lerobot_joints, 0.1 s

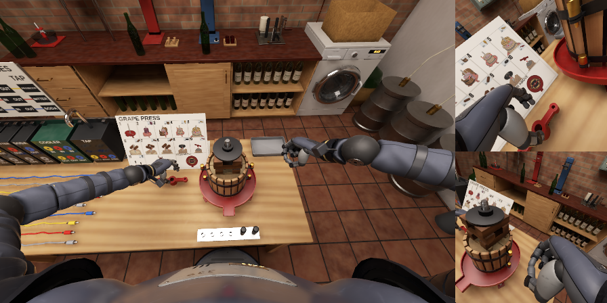R joints 77 75 -103 125 56 -30 57, 437 -198 324, -10 38 -92, 97 26 0, 0, tips 18 39 106, 20 51 107, 6 44 68, -10 41 61, -21 40 55. L joints 41 53 -86 83 32 -12 44, 504 265 90, 3 -12 -99, -92 39 -8, 53, tips 15 -13 125, 24 -80 126, 6 -80 125, -10 -40 66, -22 -39 60. Torso joints 871. Base. Head 0 55. Camera 122 0 832, 57 0 -82, 0 -100 0
{"right_j1.pos": 76.8, "right_j2.pos": 74.6, "right_j3.pos": -103.2, "right_j4.pos": 125.0, "right_j5.pos": 56.1, "right_j6.pos": -29.6, "right_j7.pos": 57.2, "right_grip.pos": 0, "right_thumb_x.pos": 17.6, "right_thumb_y.pos": 39.4, "right_thumb_z.pos": 105.6, "right_index_x.pos": 19.6, "right_index_y.pos": 51.1, "right_index_z.pos": 107.4, "right_middle_x.pos": 6.2, "right_middle_y.pos": 43.7, "right_middle_z.pos": 68.3, "right_ring_x.pos": -9.7, "right_ring_y.pos": 41.4, "right_ring_z.pos": 61.0, "right_little_x.pos": -21.3, "right_little_y.pos": 40.4, "right_little_z.pos": 55.2, "left_j1.pos": 40.7, "left_j2.pos": 53.4, "left_j3.pos": -86.0, "left_j4.pos": 83.1, "left_j5.pos": 31.5, "left_j6.pos": -12.4, "left_j7.pos": 44.1, "left_grip.pos": 55, "left_thumb_x.pos": 15.4, "left_thumb_y.pos": -12.9, "left_thumb_z.pos": 124.6, "left_index_x.pos": 23.6, "left_index_y.pos": -80.3, "left_index_z.pos": 125.6, "left_middle_x.pos": 6.3, "left_middle_y.pos": -80.5, "left_middle_z.pos": 124.8, "left_ring_x.pos": -10.3, "left_ring_y.pos": -40.0, "left_ring_z.pos": 66.0, "left_little_x.pos": -21.6, "left_little_y.pos": -38.6, "left_little_z.pos": 59.7, "t1.pos": 871.2, "forward.pos": 0.0, "left.pos": 0.0, "turn_left.pos": 0.0, "pan.pos": 0.0, "tilt.pos": 55.0}

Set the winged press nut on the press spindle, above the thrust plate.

{"right_j1.pos": 76.8, "right_j2.pos": 74.6, "right_j3.pos": -103.2, "right_j4.pos": 125.0, "right_j5.pos": 56.2, "right_j6.pos": -29.5, "right_j7.pos": 57.1, "right_grip.pos": 0, "right_thumb_x.pos": 17.5, "right_thumb_y.pos": 40.6, "right_thumb_z.pos": 105.1, "right_index_x.pos": 19.5, "right_index_y.pos": 49.4, "right_index_z.pos": 106.7, "right_middle_x.pos": 6.2, "right_middle_y.pos": 43.8, "right_middle_z.pos": 68.3, "right_ring_x.pos": -9.8, "right_ring_y.pos": 41.6, "right_ring_z.pos": 61.4, "right_little_x.pos": -21.0, "right_little_y.pos": 40.4, "right_little_z.pos": 55.3, "left_j1.pos": 39.9, "left_j2.pos": 50.9, "left_j3.pos": -87.8, "left_j4.pos": 76.0, "left_j5.pos": 32.4, "left_j6.pos": -7.1, "left_j7.pos": 43.2, "left_grip.pos": 55, "left_thumb_x.pos": 15.3, "left_thumb_y.pos": -12.2, "left_thumb_z.pos": 124.6, "left_index_x.pos": 23.6, "left_index_y.pos": -80.8, "left_index_z.pos": 125.6, "left_middle_x.pos": 6.3, "left_middle_y.pos": -80.5, "left_middle_z.pos": 124.7, "left_ring_x.pos": -10.4, "left_ring_y.pos": -39.9, "left_ring_z.pos": 65.9, "left_little_x.pos": -21.3, "left_little_y.pos": -38.6, "left_little_z.pos": 59.8, "t1.pos": 871.2, "forward.pos": 0.0, "left.pos": 0.0, "turn_left.pos": 0.0, "pan.pos": 0.0, "tilt.pos": 55.0}
